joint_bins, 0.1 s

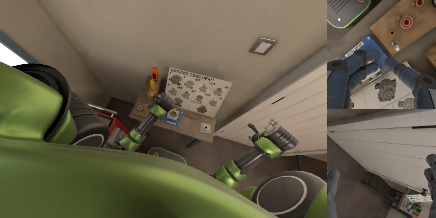R joints 31 -10 130 0 -110 0, 436 -432 242, 66 -39 -64, 55 -33 77, 126, tips 0 -75 146, 12 74 147, -12 74 147. L joints -23 -12 121 -38 -92 -116, 401 159 152, 0 0 -100, 66 75 0, 8, tips 0 13 145, 12 -12 147, -12 -12 147. Torso joints 755. Base. Head 20 66. Camera 89 20 918, 38 14 -91, 34 -94 0

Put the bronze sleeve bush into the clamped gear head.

128 128 128 128 128 128 255 128 128 128 128 128 128 128 128 128 131 125 120 128 138 133 16 128 128 128 128 128 128 128 128 128 128 128 128 128 128 128
